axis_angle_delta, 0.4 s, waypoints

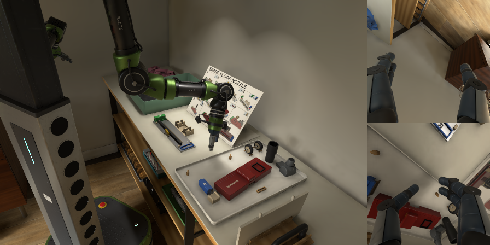R 313 -488 886, 17 9 -98, 95 25 18, 39, tips 0 -29 145, 12 28 147, -12 27 147. L 281 427 1053, 33 34 -88, -94 6 -33, 126, tips 0 75 145, 12 -74 147, -12 -74 147. Base. Camera -496 -797 1529, 74 41 -53, 50 -86 2

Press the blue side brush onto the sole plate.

right position: -11.6 -3.8 -2.7; rotation: -0.03 0.19 -0.98 35.1; gripper: 4.0; thumb: 0.0 0.0 0.0; index: 0.0 0.0 0.0; middle: 0.0 0.1 0.0
left position: 0.0 0.0 0.0
